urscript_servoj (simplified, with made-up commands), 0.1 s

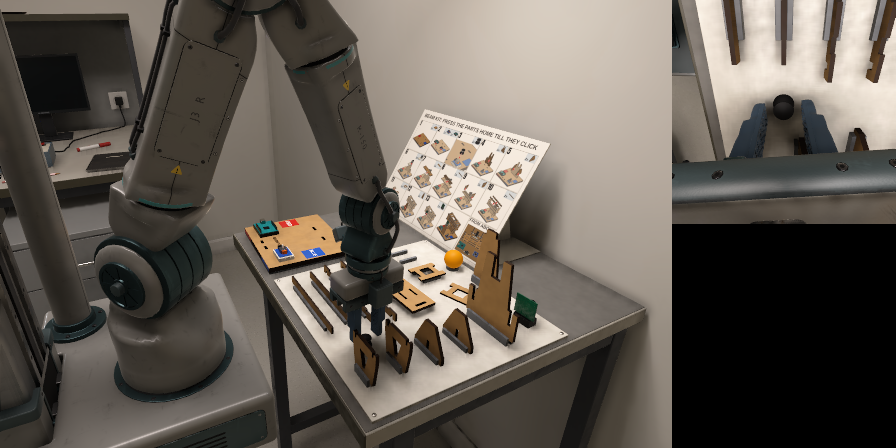R joints 46 20 40 144 -32 24 -75, 353 -45 896, 0 1 -100, 99 12 0, 32. Torso joints 528. Base. Camera 63 -554 1370, 38 82 -43, 90 -43 -1
servoj([0.7960, 0.3457, 0.6976, 2.5135, -0.5505, 0.4132, -1.3078])
rq_move(181)
set_torso([0.528])
set_base([0.000, 0.000, 0.0000])

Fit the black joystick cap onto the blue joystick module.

servoj([0.7563, 0.3696, 0.6514, 2.5173, -0.5979, 0.3856, -1.2676])
set_base([0.000, 0.000, -0.0001])
